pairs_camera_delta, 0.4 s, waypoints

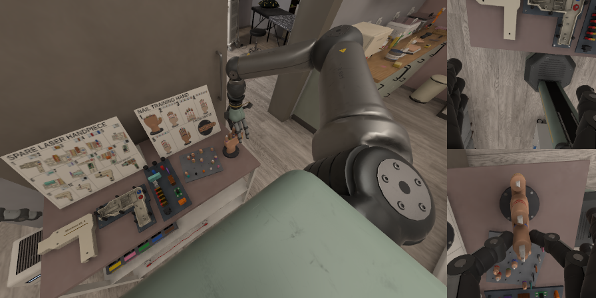R 56 -101 776, 2 62 79, 58 63 -51, 15, tips 0 -17 145, 23 79 145, 0 15 146, -23 79 145. L -491 182 306, 0 60 80, 82 -46 34, 126, tips 0 76 145, 23 -74 147, 0 -74 147, -23 -74 147. Base. Head -35 53. Camera 746, 0 -60 -80

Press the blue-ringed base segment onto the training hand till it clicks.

R: position x=+0 y=+7 z=+10 rotation rx=+0.1 ry=+0.0 rz=+0.0 grip=-15 thumb thumb_x=+0 thumb_y=+8 thumb_z=-3 index index_x=+0 index_y=+0 index_z=+0 middle middle_x=+0 middle_y=-12 middle_z=-5 ring ring_x=+0 ring_y=+0 ring_z=+0 | L: position x=+0 y=+0 z=+0 | base forward=+0 left=+0 turn_left=+0.0
